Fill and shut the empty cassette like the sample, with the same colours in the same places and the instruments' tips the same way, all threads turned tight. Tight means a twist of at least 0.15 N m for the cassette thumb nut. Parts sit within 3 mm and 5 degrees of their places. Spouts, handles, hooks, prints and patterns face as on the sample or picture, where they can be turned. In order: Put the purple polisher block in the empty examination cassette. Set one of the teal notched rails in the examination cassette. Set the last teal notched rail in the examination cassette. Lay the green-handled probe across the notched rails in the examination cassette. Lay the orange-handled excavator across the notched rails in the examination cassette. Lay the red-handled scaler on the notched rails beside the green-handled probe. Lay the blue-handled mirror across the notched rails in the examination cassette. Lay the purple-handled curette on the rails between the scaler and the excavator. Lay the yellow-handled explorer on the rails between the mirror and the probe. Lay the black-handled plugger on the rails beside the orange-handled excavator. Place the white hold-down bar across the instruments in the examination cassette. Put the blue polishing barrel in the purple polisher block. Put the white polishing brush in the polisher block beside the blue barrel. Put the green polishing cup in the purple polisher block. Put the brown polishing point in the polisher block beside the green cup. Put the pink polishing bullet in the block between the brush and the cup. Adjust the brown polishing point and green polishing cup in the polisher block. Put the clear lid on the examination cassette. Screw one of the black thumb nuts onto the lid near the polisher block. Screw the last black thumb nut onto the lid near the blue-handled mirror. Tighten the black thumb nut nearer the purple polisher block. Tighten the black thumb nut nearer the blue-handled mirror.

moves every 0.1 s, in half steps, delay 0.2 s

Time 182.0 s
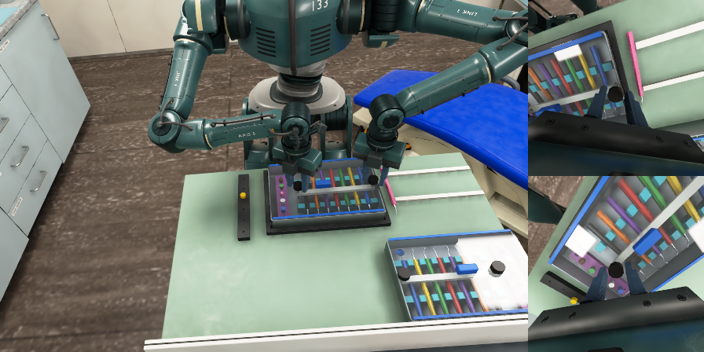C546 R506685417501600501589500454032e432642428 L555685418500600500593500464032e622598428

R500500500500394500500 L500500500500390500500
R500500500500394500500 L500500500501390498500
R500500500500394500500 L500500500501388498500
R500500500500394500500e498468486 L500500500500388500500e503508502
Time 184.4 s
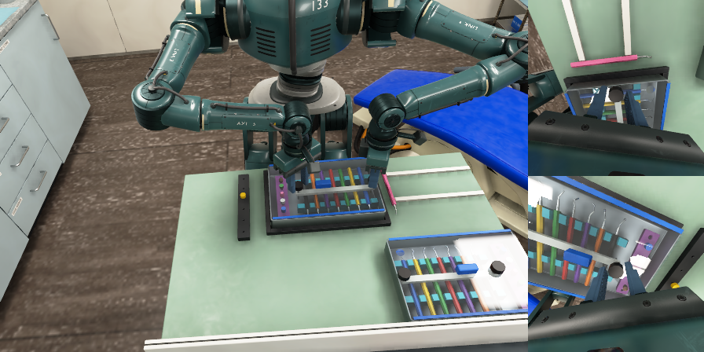C546 R507684417501600500418501443032e432615418 L555685418500600500473500404032e626613434

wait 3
L502500501
hold
hold
R500500500500500500468 L500500500500500500468
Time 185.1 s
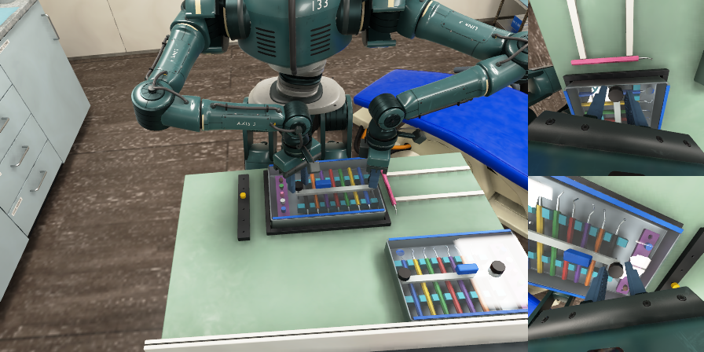C546 R507684417501600500417501444032e432615418 L555685418500600500474500403032e626613434

hold
hold
hold
R500500500500506500500 L500500500500506500500e500492497
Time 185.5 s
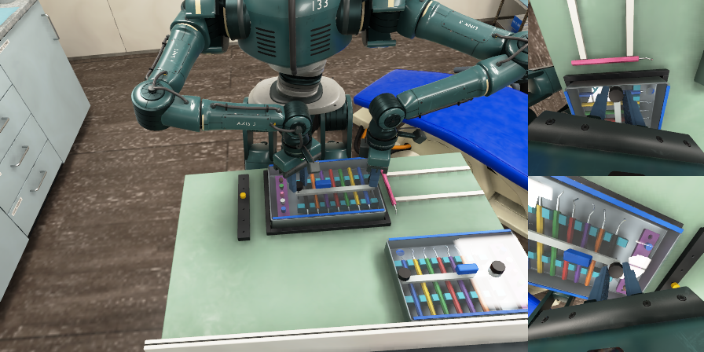C546 R507684417501600500417501444025e432615418 L555685418500600500474500403025e626613434

R500500500500536500500e500498500 L500500500500536500500e501488496
R500500500500568500500 L500500500500572500500
R500500500500590500500 L500500500500594500500
R500500500500600500500 L500500500500604500500
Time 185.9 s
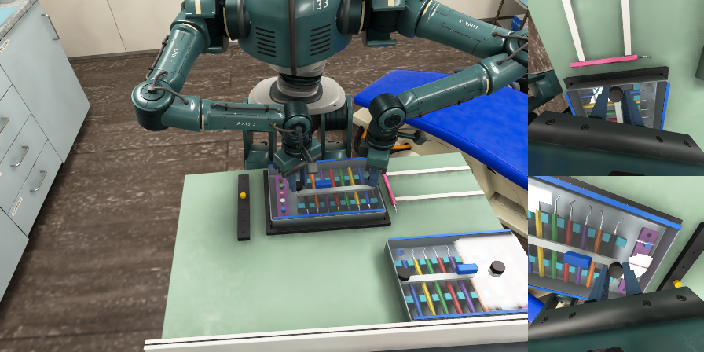C546 R507684417501600500412501453024e432615418 L555685418500600500464500407024e626612434

R500500500500604500500 L502500501500608500500e500488497
R500500500500606500500 L502500501502610501500
R500500500500606500500 L502500501502610501500
R500500500500606500500e498514503 L502500501500610500500e498486496
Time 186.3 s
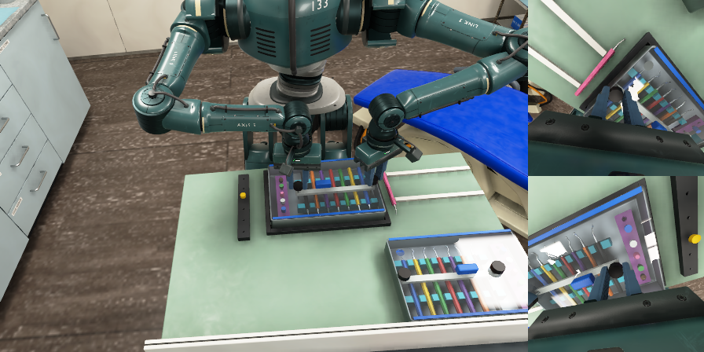C546 R507684417500600500403500523024e432619419 L555685418500600500410500457024e625610433

R500500500500606500500 L502500501500610500500
R500500500500606500500 L502500501500610500500
R500500500500606500500 L503500502500610500500e497490498
R500500500500606500500 L503500502502610501500
